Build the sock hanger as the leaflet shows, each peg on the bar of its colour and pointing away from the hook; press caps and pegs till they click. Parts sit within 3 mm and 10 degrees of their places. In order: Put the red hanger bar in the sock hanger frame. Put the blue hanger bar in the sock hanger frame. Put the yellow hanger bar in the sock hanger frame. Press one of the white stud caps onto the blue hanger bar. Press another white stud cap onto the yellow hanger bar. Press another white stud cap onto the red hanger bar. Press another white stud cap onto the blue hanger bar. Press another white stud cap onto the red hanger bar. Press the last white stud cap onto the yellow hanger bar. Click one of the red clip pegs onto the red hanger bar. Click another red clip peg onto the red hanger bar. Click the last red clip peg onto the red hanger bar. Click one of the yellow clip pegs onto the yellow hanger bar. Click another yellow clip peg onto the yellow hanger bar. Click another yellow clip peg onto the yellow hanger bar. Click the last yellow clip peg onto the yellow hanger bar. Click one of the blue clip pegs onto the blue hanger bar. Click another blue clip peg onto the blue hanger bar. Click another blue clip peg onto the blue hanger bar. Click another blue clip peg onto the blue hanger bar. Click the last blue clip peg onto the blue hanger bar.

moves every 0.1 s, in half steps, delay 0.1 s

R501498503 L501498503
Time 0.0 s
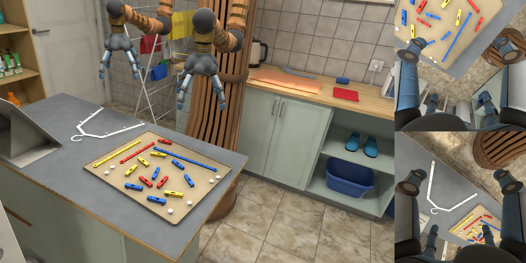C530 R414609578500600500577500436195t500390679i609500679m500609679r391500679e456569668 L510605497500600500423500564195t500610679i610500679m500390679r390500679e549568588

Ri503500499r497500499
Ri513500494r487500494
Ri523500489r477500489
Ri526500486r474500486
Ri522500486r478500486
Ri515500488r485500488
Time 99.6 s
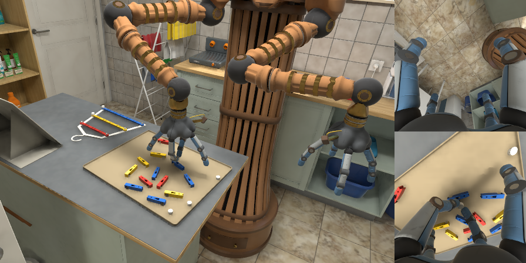C530 R488659475500600499465499406011t500485678i621500674m500516679r375500673e425540544 L627637433500600500405500533195t500610679i610500679m500390679r390500679e549575501

R388496569t500509495m500486492r506500503e458476594
R390498570502502501500t500510494i497500501m500486492e462482599
R389498572e468486600
R389498572r503500501e475482597
R392498571500502500500t500509495e483478588
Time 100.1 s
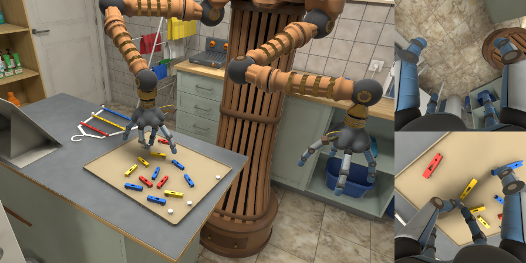C530 R457660495500600500464500407010t500486678i616500677m500515678r382500676e413534573 L627638433500600500405500533195t500610679i610500679m500390679r390500679e549576501

R392498571502504501500
R390498570
R390498570e495492579
R390498570500502500500e499488573
R389498572e501494569
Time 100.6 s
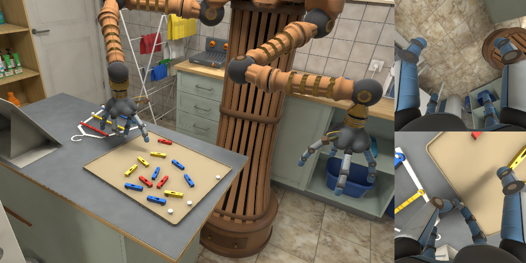C530 R426660515500600500462500407010t500486678i616500677m500515678r384500677e410529599 L627638433500600500405500533195t500610679i610500679m500390679r390500679e549576500

R389498572501502503500e503502563
R390498570501502503500e504508561
R392498571e505510553
R393498570499502502500e506510544
R397498567e506514539
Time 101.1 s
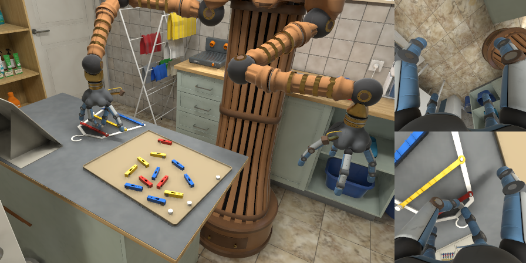C530 R394660534500600500461500408010t500486678i616500677m500515678r384500677e411529618 L627637433500600500405500533195t500610679i610500679m500390679r390500679e549575500

R405496561502502501500e504520528
R418496552502502501500e501522517
R437498543501502503500e501518513
R458498530e499514502
R476500516t500508496m500487493e499510497
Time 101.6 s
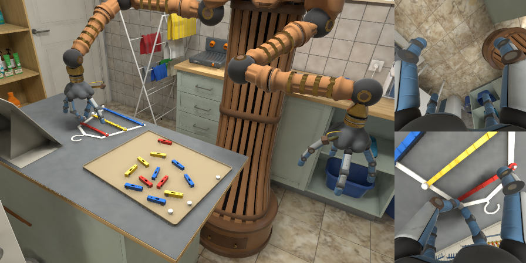C530 R370660550501600500460500409010t500486678i616500677m500515678r384500677e413533627 L627638433500600500405500533195t500610679i610500679m500390679r390500679e549575500

R490508508t500504498m500492496e499512494
R500514504i503500499m500493496r497500499
R499512502t500504498i505500498m500494497r495500498
R502510501i505500498r494500497
Ri504500498
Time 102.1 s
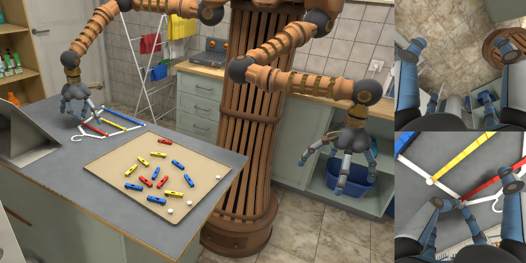C530 R366663552500600500460500409011t500485679i618500676m500516679r382500676e413535627 L627638433500600500405500533195t500610679i610500679m500390679r390500679e549575500

hold
hold
Ri502500499r498500499
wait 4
R503500502t500505497i499500500m500492496r501500500
R505504503i498500501r502500501
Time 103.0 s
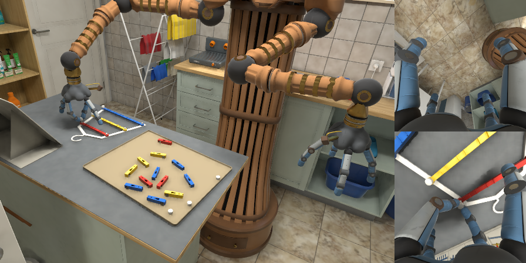C530 R366663552500600500459500409012t500485679i623500674m500516679r377500673e413535627 L627638433500600500405500533195t500610679i610500679m500390679r390500679e549575500

R505506503i497500501r503500501
R503508502r503500501
R502510501
R503510499
R503508499i499500501r500500501
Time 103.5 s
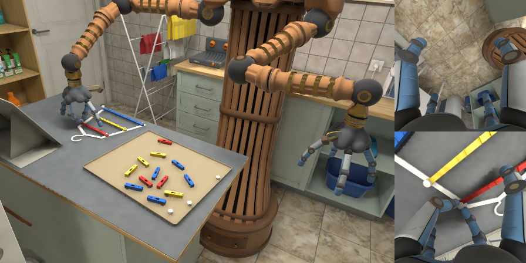C530 R366666552500600500459500409011t500485679i620500675m500516679r381500675e412537627 L627638433500600500405500533195t500610679i610500679m500390679r390500679e549575500

R503508502
R503508502t500507497i498500501m500491495r502500501
R503508502t500508496i497500501m500489494r503500501
Rt500509495m500487493r503500501
Rt500510494i498500501m500486492
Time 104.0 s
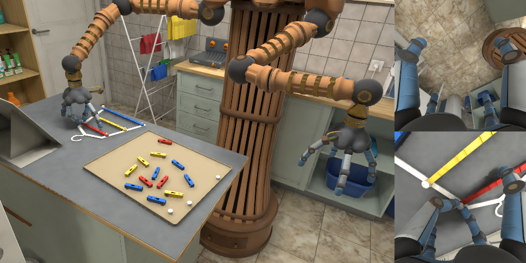C530 R366667552500600500459500409010t500485678i617500676m500515678r383500676e412539627 L627638433500600500405500533195t500610679i610500679m500390679r390500679e549575500

Rt500511494m500484491r501500501
Rm500483491
Rt500509495m500487493
R503502502t500503499m500496498
R503498502t500499500m500501500r500500499
R503496499t500499500m500501500
R503496499t500498500m500502500
R503494502t500498500
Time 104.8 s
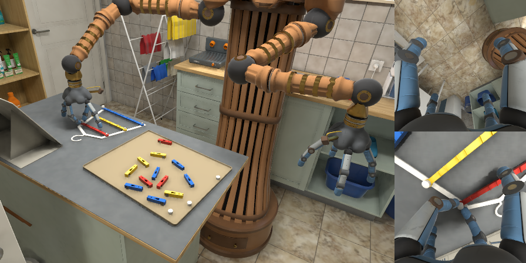C530 R366667552500600500459500409013t500483679i616500677m500516678r384500677e412539627 L627638433500600500405500533195t500610679i610500679m500390679r390500679e549576500

R503490502t500498499r499500500
R504478500e498488492
R508470498t500499500i507500496m500501500r493500497e499484494
R520466491i517500491m500502500r483500491e501478498
R533468485t500499501i517500490r480500488e500478496
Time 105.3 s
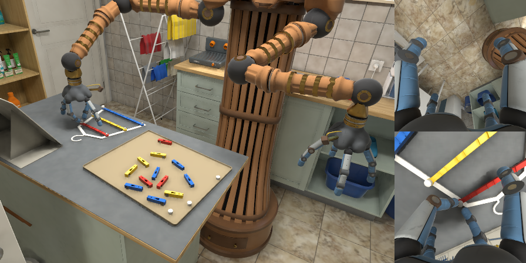C530 R367664552500600500459500409017t500481678i617500676m500518678r382500676e413535627 L627638433500600500405500533195t500610679i610500679m500390679r390500679e549575500

R555480473i516500490r482500488e499482487
R571490462499502497500i514500490r487500490e497486479
R592498451r491500493e494490468
R606498444500502500500i508500494e494488461
R615498437e493492455
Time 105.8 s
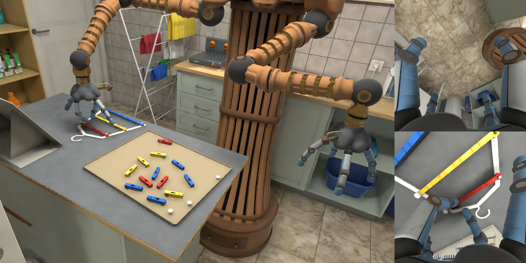C530 R383659543500600500459500409020t500480679i642500661m500520678r357500660e412529624 L627637433500600500405500533195t500610679i610500679m500390679r390500679e549576500

R619498435r499500499e492498445
R620498436501502498500i501500499e492502434
R620498436e493506432
R620496436498502499500e495510429
R620498436498502499500e498514421
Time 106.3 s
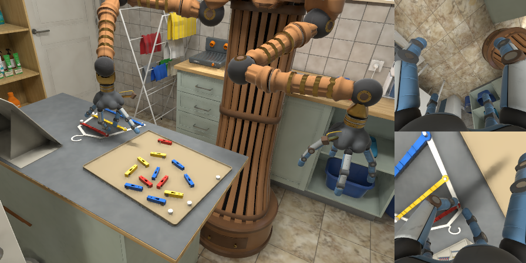C530 R414659525500600501457500410020t500480679i646500658m500520678r354500658e410527609 L627638433500600500405500533195t500610679i610500679m500390679r390500679e549576500

R620498436e500518413
R621498434e504524406
R620498436500502500500e509530402
R620498436e513532404
R620496436498502499500e521526395
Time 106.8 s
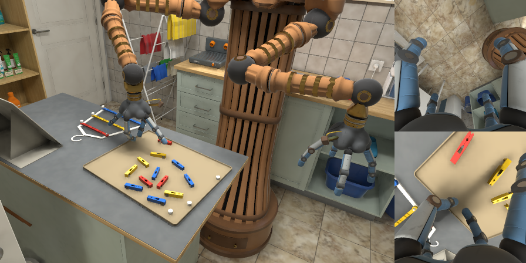C530 R447660507499600500455500411020t500480679i646500657m500520678r354500657e411531585 L627638433500600500405500533195t500610679i610500679m500390679r390500679e549576500

R620498436e527526392
R620498436498502499500e534530394
R622500437e540540395
R619496435e549530391
R620498436500502500500e558530392 Le501506498
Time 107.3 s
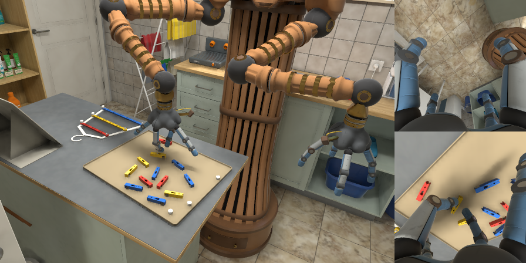C530 R479659488500600500453500412020t500480679i646500657m500520678r354500657e419538556 L627638433500600500405500533195t500610679i610500679m500390679r390500679e549575501

R620496436e566532395
R619498438498502499500e571532401
R615500440e573528409
R610498441e576522416
R597496447498502499500e573522428
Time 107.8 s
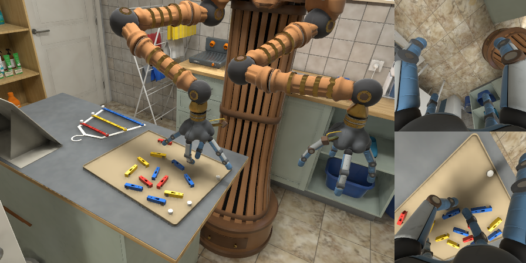C530 R512659470500600501452500413020t500480679i646500657m500520678r354500657e437545528 L627638433500600500405500533195t500610679i610500679m500390679r390500679e549576501

R581498457e564520443
R559500471
R539500482
R520502491
R508506498
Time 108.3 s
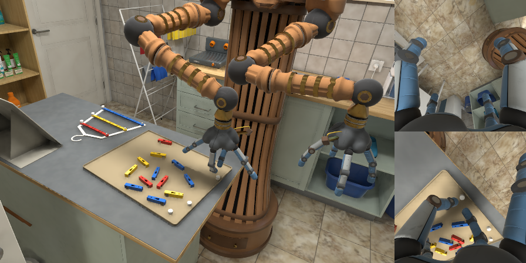C530 R531660459500600501451500413020t500480679i646500657m500520678r354500657e452549514 L627638433500600500405500533195t500610679i610500679m500390679r390500679e549576501

R503510502
R502508501
R502504501
hold
hold
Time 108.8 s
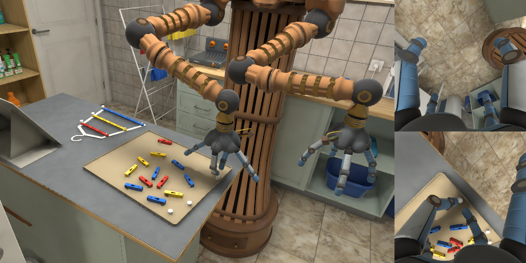C530 R532662458500600500451500413020t500480679i646500657m500520678r354500657e453551513 L627638433500600500405500533195t500610679i610500679m500390679r390500679e549576501

hold
hold
hold
R499498502
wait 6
R502516501
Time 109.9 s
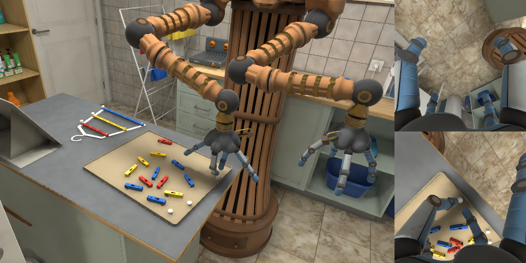C530 R532662458500600500451500413020t500480679i646500657m500520678r354500657e453551514 L627638433500600500405500533195t500610679i610500679m500390679r390500679e549576501

R502532501e510520495
R500534500e510518495
R499526502
R502518504
R502510504
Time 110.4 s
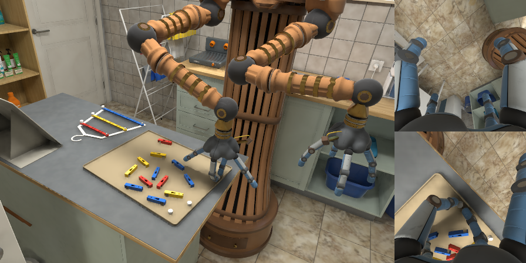C530 R532669458500600500451500413020t500480679i646500657m500520678r354500657e454555513 L627638433500600500405500533195t500610679i610500679m500390679r390500679e549576501

hold
R500502500t500502500m500498500
Rt500504500m500496500
hold
Rt500504501m500496501
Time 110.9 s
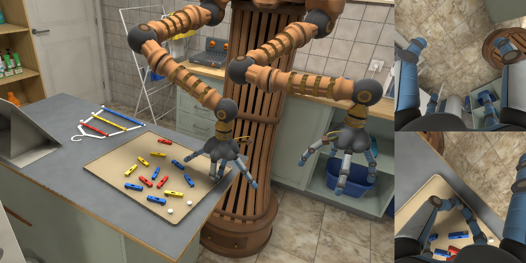C530 R532670458500600500451500413014t500483678i646500657m500517678r354500657e454556513 L627638433500600500405500533195t500610679i610500679m500390679r390500679e549576501

Rt500501499i499500500m500498499r501500501
Rt500504497i496500503m500493496r504500504
Rt500508494i492500506m500487491r507500506
Rt500509495i492500506r507500506
Ri492500506m500488493r508500506
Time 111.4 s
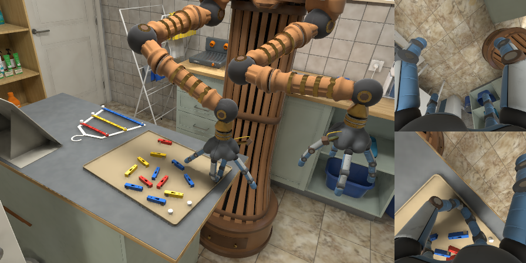C530 R532670458500600500451500413011t500485678i641500661m500515677r359500662e454556513 L627638433500600500405500533195t500610679i610500679m500390679r390500679e549576501

Ri492500506r508500506
Ri492500505r508500506
Ri492500505r508500505
Ri492500505r508500505
R499498502i493500504r507500504
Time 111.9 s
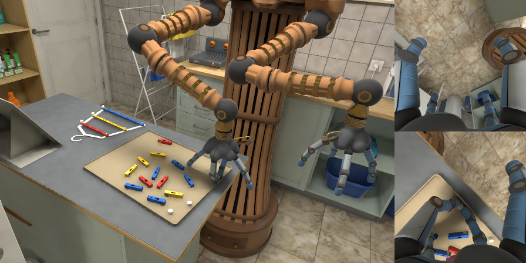C530 R532670458500600500451500413011t500485678i629500670m500515677r371500670e454556513 L627638433500600500405500533195t500610679i610500679m500390679r390500679e549576501

R498480503i493500504r507500504
R496460507i493500504r506500503
R488452516
R478456528t500509495i494500503r504500502e472468518
R460472546r504500502e459472531
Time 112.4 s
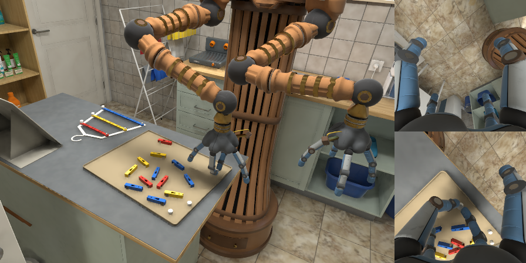C530 R530662460500600500451500413011t500485678i619500675m500515677r379500675e451552515 L627638433500600500405500533195t500610679i610500679m500390679r390500679e549576501

R445490562502498501500e448484545
R430498579e435488563
R418498590500498500500e428482578
R411500598500496500500e425478590
R409500601e430480598
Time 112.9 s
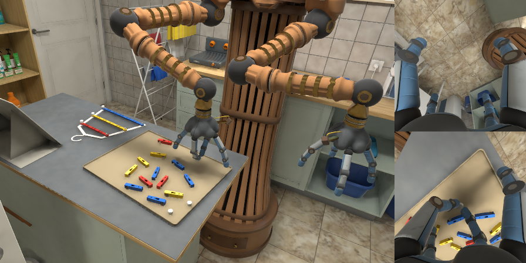C530 R511660480500600499452499412011t500485678i616500677m500515677r383500677e435545530 L627638433500600500405500533195t500610679i610500679m500390679r390500679e549576501

R410500602503498499500e436478602
R409498601503498499500e441474609
R409498601502496501500e448466614
R409500601e456462616
R409500601502498501500e465464620
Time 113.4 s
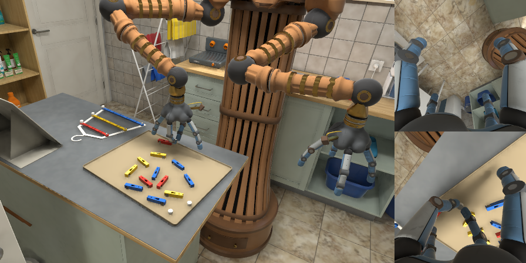C530 R485660508501600499455499411011t500485678i616500677m500515677r383500677e417537562 L627638433500600500405500533195t500610679i610500679m500390679r390500679e549576501

R409498601502498501500e473456622
R409498604502498501500e484452620
R409498601502496501500
R411498598
R417498592502498501500
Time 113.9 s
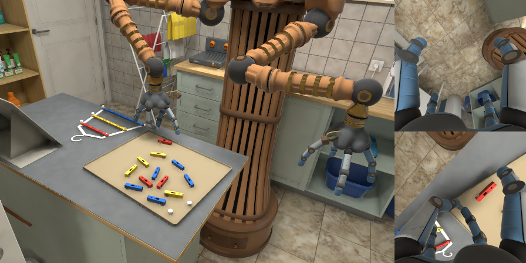C530 R459660536500600499458500409011t500485678i616500677m500515677r383500677e410524597 L627638433500600500405500533195t500610679i610500679m500390679r390500679e549576501

R427498582e511482611
R440498569502498501500e514496591
R457500551m499489495r502500500
R471500531
R487506518
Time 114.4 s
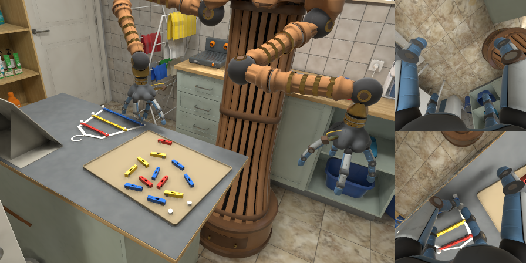C530 R442660555500600500459500409011t500485678i616500677m500515678r384500677e414518624 L627637433500600500405500533195t500610679i610500679m500390679r390500679e549576500

R495512508
R501514503t500509495m500488493
R502512501
hold
R503500502
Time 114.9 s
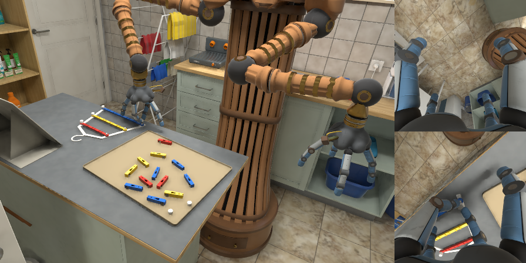C530 R441663556500600500459500409010t500486678i616500677m500516678r385500677e414520626 L627638433500600500405500533195t500610679i610500679m500390679r390500679e549576500

hold
hold
hold
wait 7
R503484499500498500500m499487493
R502472497500496500500
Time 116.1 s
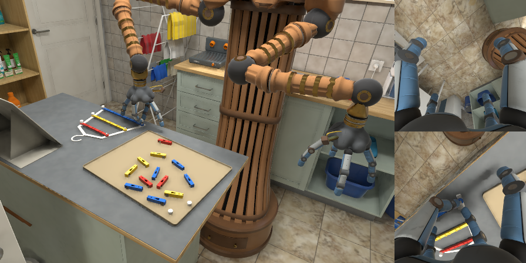C530 R441663556500600500459500409010t500486678i616500677m500516678r385500677e414520626 L627638433500600500405500533195t500610679i610500679m500390679r390500679e549576500

R500478493500490500500
R496492488500480500500e498506492
R490498478500468500500e494516494
R484498469500456500500e493512477
R479498458500442500500e490516478
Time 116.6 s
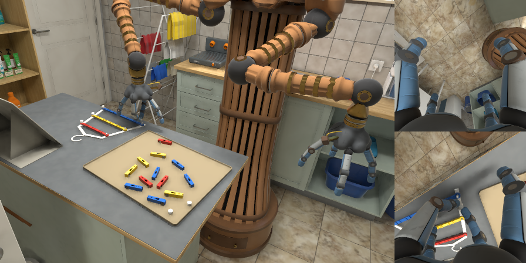C530 R439660552500600500478500402010t500486678i616500677m500516678r385500677e414518625 L627638433500600500405500533195t500610679i610500679m500390679r390500679e549576500

R478498453499434502500e492516464
R477498450499428502500e493500444
R475498446500426500500e493494439
R474498448500428500500e493520462
R474498451499430502500e493526474
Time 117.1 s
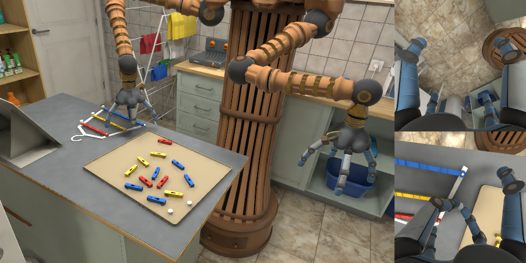C530 R431660538500600501543500410010t500486678i616500677m500516678r385500677e412519614 L627638433500600500405500533195t500610679i610500679m500390679r390500679e549576500

R478498460499438502500e495512466
R483498466499450502500e497504463
R490506475499464502500e497510470
R494514482499476502500t500508496m500486492e497518475
R496522491500486500500e495522485
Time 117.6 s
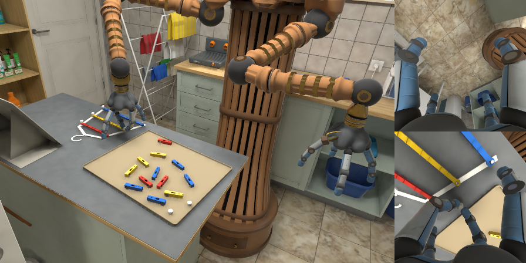C530 R426661528500600500580500440010t500486678i616500677m500516678r385500677e411522607 L627638433500600500405500533195t500610679i610500679m500390679r390500679e549576500

R499524497
R502520501e496526500
R503512502e496528510
R502504504499500502500
R503500502
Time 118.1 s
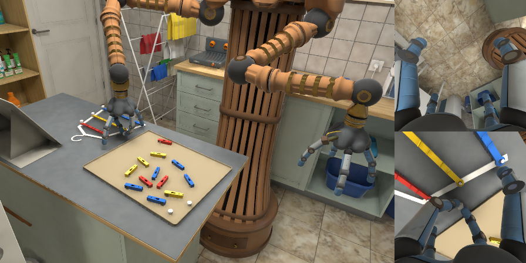C530 R425666527500600500582500443011t500485678i616500677m500516678r385500677e410528606 L627638433500600500405500533195t500610679i610500679m500390679r390500679e549576501

hold
hold
R503508499
R502516501
R503516502
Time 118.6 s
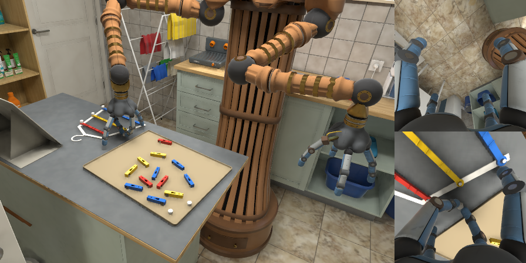C530 R426668527500600500583500444011t500485678i616500677m500516678r385500677e410530606 L627638433500600500405500533195t500610679i610500679m500390679r390500679e549576500

R502512501t500506497m500489494
R502506501t500502499m500496498
Rt500499500m500501500
R503498502t500499500
Rt500498500m500502500
